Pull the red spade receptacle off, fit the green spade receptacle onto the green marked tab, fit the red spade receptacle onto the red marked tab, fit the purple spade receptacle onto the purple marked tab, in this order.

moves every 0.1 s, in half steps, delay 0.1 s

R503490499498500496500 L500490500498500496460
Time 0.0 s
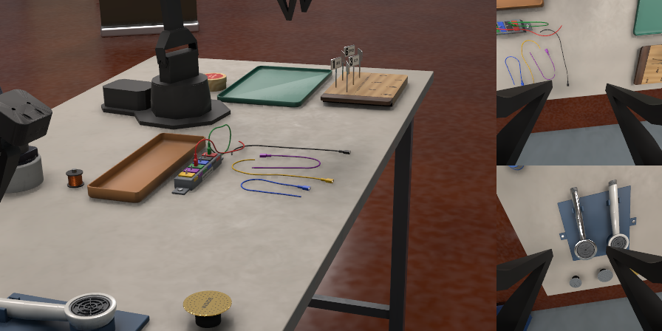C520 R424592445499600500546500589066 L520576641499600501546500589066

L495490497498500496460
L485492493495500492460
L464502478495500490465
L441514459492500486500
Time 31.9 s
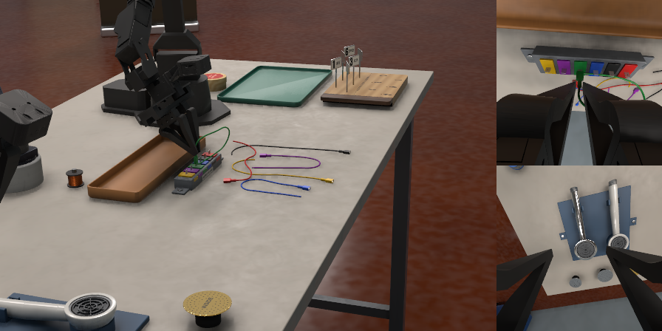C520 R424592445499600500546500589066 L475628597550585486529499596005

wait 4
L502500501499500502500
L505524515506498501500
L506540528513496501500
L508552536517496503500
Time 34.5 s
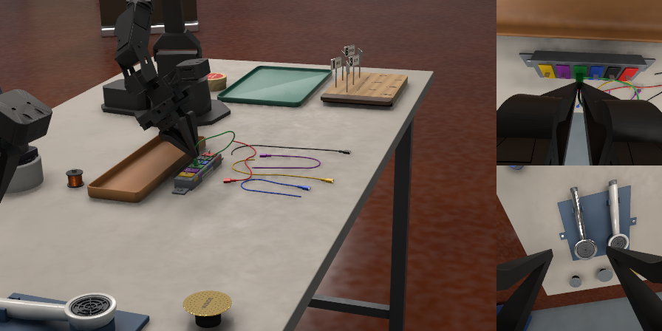C520 R424592445499600500546500589066 L475629597550585485530498595004

L498534522510496504500
L496532521
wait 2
L499522513506498501500
L501510506503500499500
L501490494497500501500
L501470484490500501500
L500466481
L502468482
L501476487493500500500
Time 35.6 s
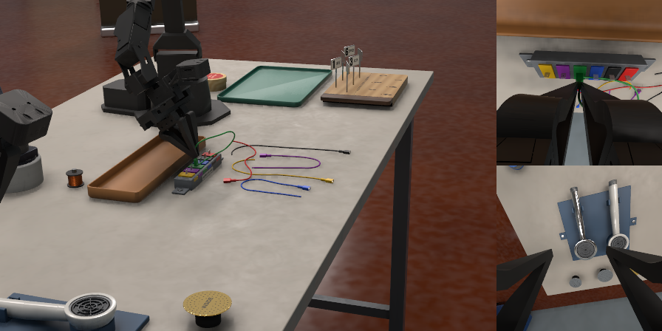C520 R424592445499600500546500589066 L475629597550585485530498595004

L501484491
L503486492496500500500
hold
hold
L503486492496500500514
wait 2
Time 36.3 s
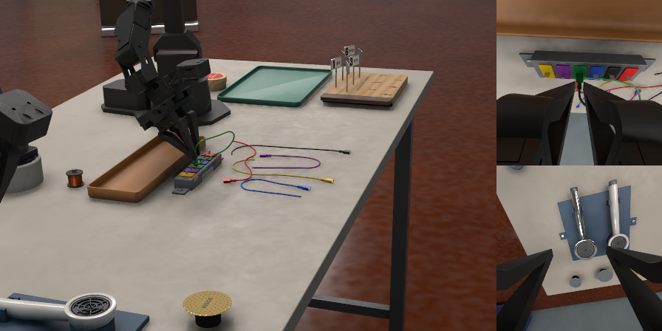C520 R424592445499600500546500589066 L475629597550585486530498595014

hold
hold
hold
hold
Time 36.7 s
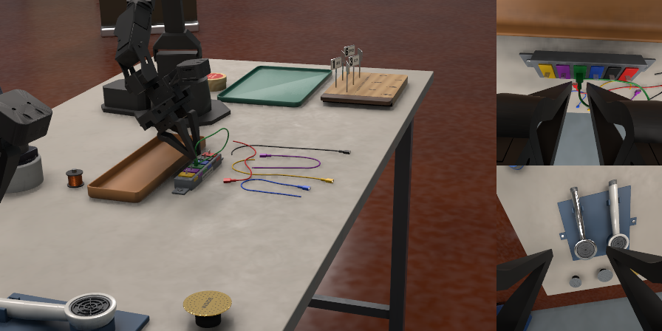C520 R424592445499600500546500589066 L475629597550585486530498595018

hold
L496472491494500506504
L493456489493498515500
L493438484495494535500
L498422477499488556500
L511432471504484578500
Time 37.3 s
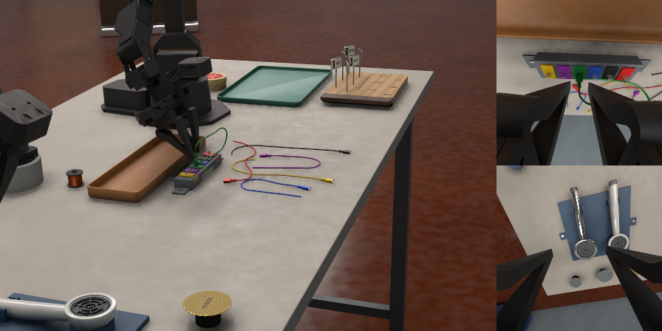C520 R424592445499600500546500589066 L474627597544589487531499595022

L523448467509478592500
L539462460508476601500
L548480457510474605500
L555498457510476605500
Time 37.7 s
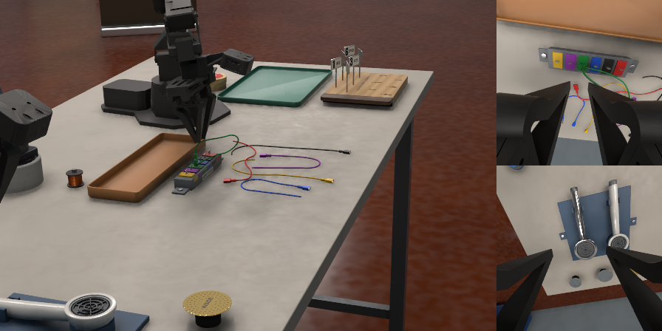C520 R424592445499600500546500589066 L477621594501600496523504597022

L557512458508478601500
L553530464507480584500
L542540470503484563500
L526536476501490540500
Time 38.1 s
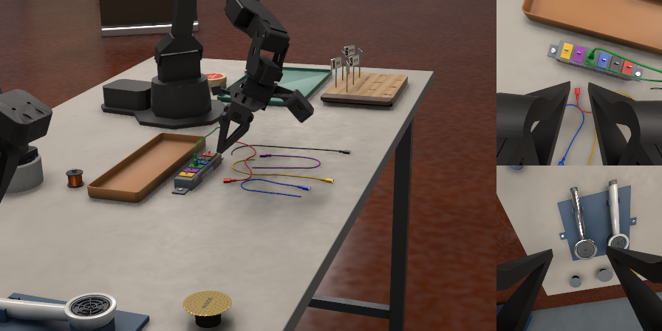C520 R424592445499600500546500589066 L486624589448586500507505600022

L512524481
L504508486
hold
hold
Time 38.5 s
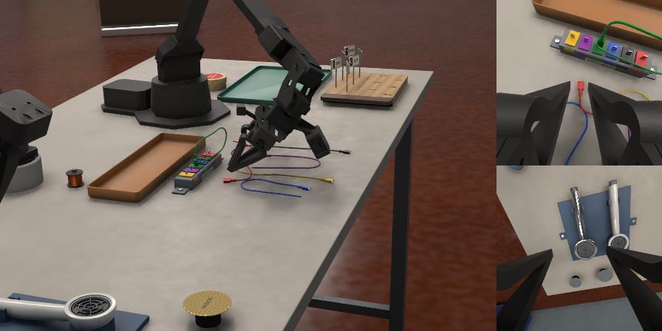C520 R424592445499600500546500589066 L489631587434575499502503600022

hold
L504492490504502498500
L503496492514502497500
L499504494528504494500
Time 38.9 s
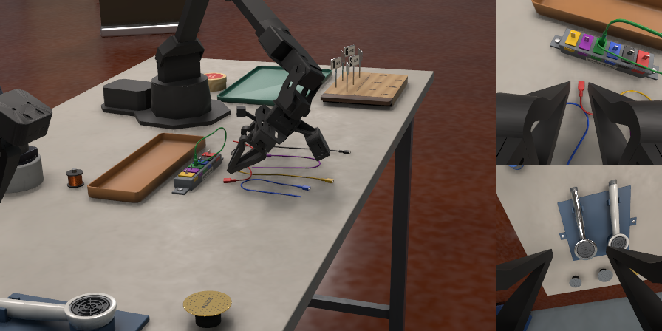C520 R424592445499600500546500589066 L489631587434575499502503600022

L496510495536506492500
L495514497530506493500
L497512498519504495500
L502506497508502498500
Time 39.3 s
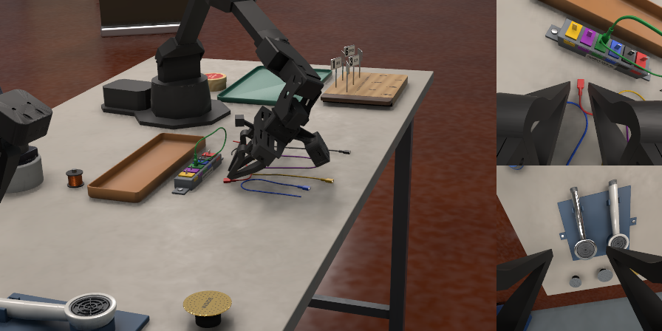C520 R424592445499600500546500589066 L488634587436576514503484599022

hold
L504494493
hold
hold
